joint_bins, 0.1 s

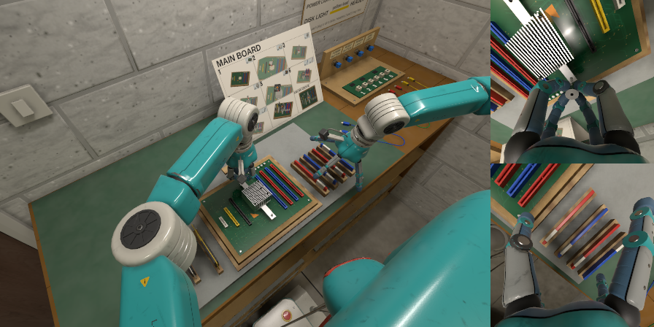R joints 49 81 -54 135 -106 72 -25, 369 -286 958, 24 14 -96, 6 -99 -13, 126, tips 0 -74 123, 94 0 110, 0 72 123, -94 0 110. L joints 84 5 -64 56 -104 92 167, 495 -54 958, 1 -1 -100, -22 98 -1, 13, tips 0 13 122, 13 0 122, 0 -14 122, -13 0 122. Torso joints 478. Base. Camera 158 162 1521, 51 -35 -79, -58 -81 -2

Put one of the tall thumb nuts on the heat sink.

128 128 128 128 128 128 128 230 128 133 128 128 128 128 128 123 128 128 128 128 128 126 127 126 128 128 127 0 128 128 128 128 128 128 128 128 128 128 128 128 128 128 128 128
